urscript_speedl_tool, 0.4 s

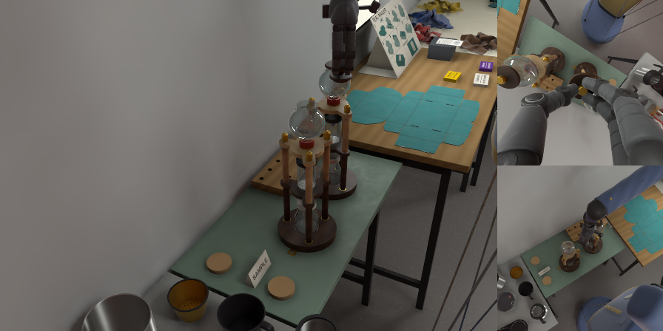R 203 482 1139, 0 100 -5, -8 -5 -100, 4, tips 0 -14 176, 15 13 178, -15 14 178. Base. Camera 946, -4 56 83, 100 7 0

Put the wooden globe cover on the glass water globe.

speedl(in_tool([-0.172, 0.130, 0.014, 0.01, 0.01, 0.04]), a=5)
rq_move(255)
set_thumb([0.000, 0.000, 0.000])
set_index([0.000, 0.000, 0.000])
set_middle([0.000, 0.000, 0.000])
set_base([0.000, 0.000, 0.000])
